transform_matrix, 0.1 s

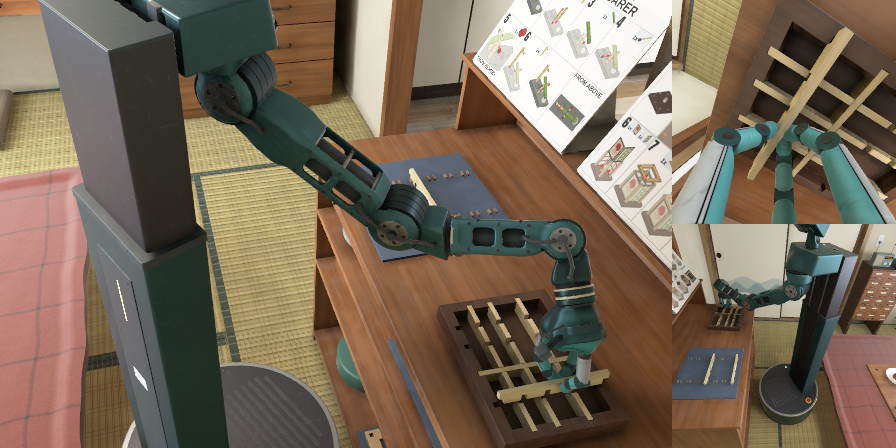R 317 -560 828, -3 -12 -99, 47 88 -12, 3, tips 0 -16 152, 5 3 151, -5 3 151. Base. Camera -449 -806 1724, 53 56 -64, 75 -66 4
matrix: -0.883 0.468 -0.033 0.317 0.468 0.876 -0.117 -0.560 -0.025 -0.119 -0.993 0.828; gripper: 0.003; thumb: 0.000 -0.016 0.152; index: 0.005 0.003 0.151; middle: -0.005 0.003 0.151
base: 0.000 0.000 0.000

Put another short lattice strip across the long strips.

matrix: -0.884 0.465 -0.036 0.317 0.466 0.876 -0.123 -0.560 -0.026 -0.126 -0.992 0.826; gripper: 0.021; thumb: 0.000 0.008 0.138; index: -0.021 -0.012 0.128; middle: 0.022 -0.012 0.127
